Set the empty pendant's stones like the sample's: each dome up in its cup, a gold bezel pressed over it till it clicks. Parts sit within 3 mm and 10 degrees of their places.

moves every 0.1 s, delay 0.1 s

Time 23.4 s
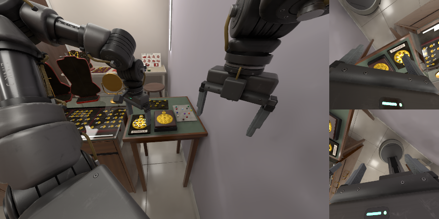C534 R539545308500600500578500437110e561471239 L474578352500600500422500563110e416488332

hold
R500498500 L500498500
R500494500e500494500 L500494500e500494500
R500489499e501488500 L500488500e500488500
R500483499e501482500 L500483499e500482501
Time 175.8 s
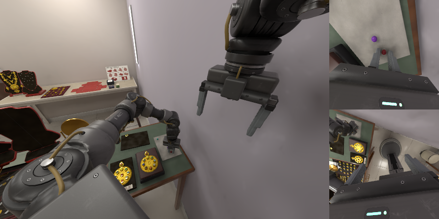C534 R539545308500600500578500437110e561471239 L515674375500600500597500474022e465570370

hold
hold
hold
hold
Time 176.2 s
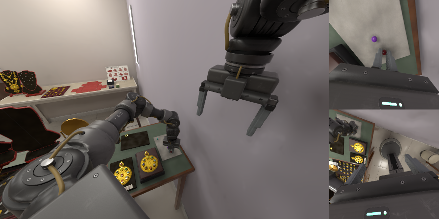C534 R539545308500600500578500437110e561471239 L515674375500600500597500474012e465570370

L500499500
L500492500
L499484499
L493479495
L485477489
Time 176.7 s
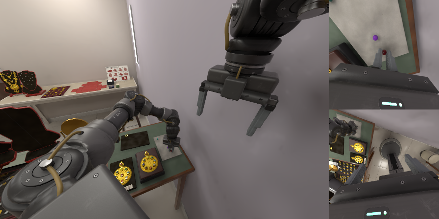C534 R539545308500600500578500437110e561471238 L514669375500600500597500474012e463568370

L476477482
L469478476
L464482473
L462486472e464489498
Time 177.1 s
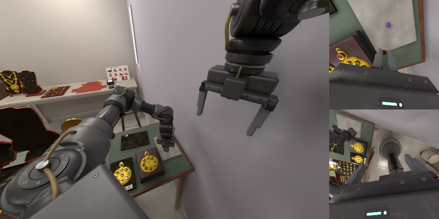C534 R539545308500600500578500437110e561471239 L504660367500600500597500474012e452562371

L462491472
L463494472
L465499473
L467503476
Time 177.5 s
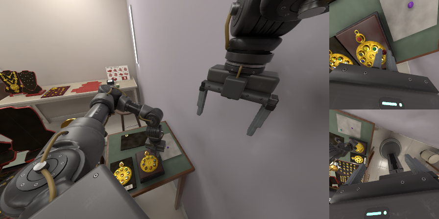C534 R539545308500600500578500437110e561471239 L488656356500600500597500474012e437559370

L475506482
L485506489
L494504495
hold
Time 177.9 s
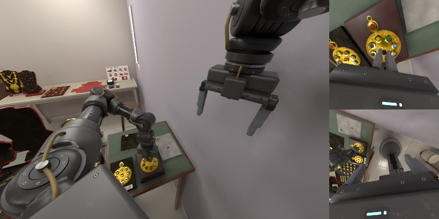C534 R539545308500600500578500437110e561471239 L479659349500600500597500474012e429562368

hold
hold
hold
L500505499
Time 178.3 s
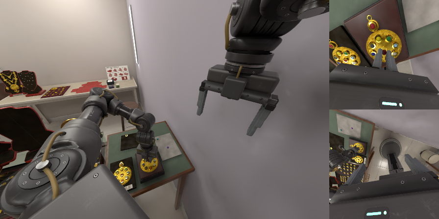C534 R539545308500600500578500437110e560471239 L479659349500600500597500474012e428562367

L500510500
L500511500
L500508500
L500505500
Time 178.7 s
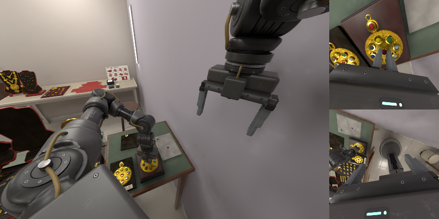C534 R539545308500600500578500437110e561471238 L479662349500600500597500474012e429564367

L500503500500500500510
L500501500500500500506
hold
hold
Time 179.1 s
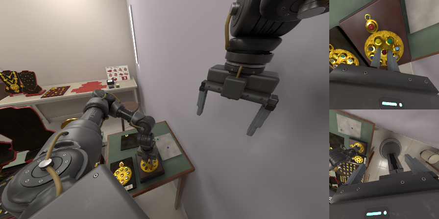C534 R539545308500600500578500437110e561471239 L479664349500600500596500474018e429565367

hold
hold
L500493499
L499486501500500500511
L492484510e487486497
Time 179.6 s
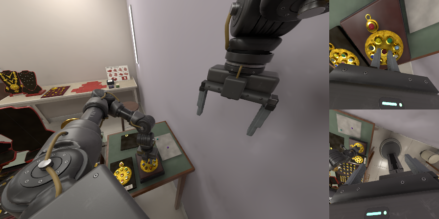C534 R539545308500600500578500437110e561471238 L479662349500600500597500474018e429564367

L482486520
L473489531
L468494537
L465497540
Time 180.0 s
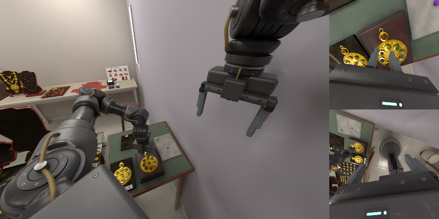C534 R539546308500600500578500437110e561471239 L471657359500600500597500474029e419560365

L465500541
L465502541
L466504541
L466506540
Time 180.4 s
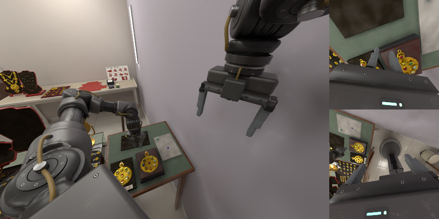C534 R539546308500600500578500437110e561471239 L456657376500600499596500474029e407559359

L466507540e494498496
L465509539
L466510540
L467512539
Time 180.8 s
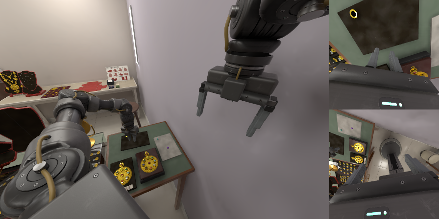C534 R539546308500600500578500437110e561471239 L442661393500600499596499474029e404559357

L467513539
L470514536
L473516532
L481514524
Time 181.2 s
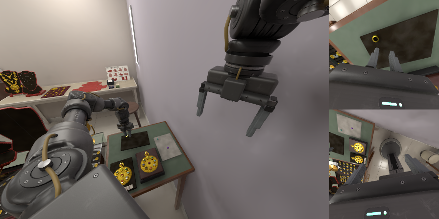C534 R539546308500600500578500437110e561471239 L429666408500600499596499474029e409562360

L488511515
L495506506
hold
hold
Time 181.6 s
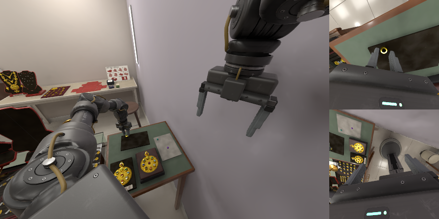C534 R539546308500600500578500437110e561471239 L424670414500600499596500474029e415567362

hold
hold
L500506500
L499511500
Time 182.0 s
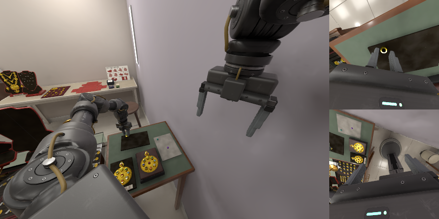C534 R539546308500600500578500437110e561471239 L424671414500600500596500474029e415567362

L499510500
L500505500
L500502499
hold
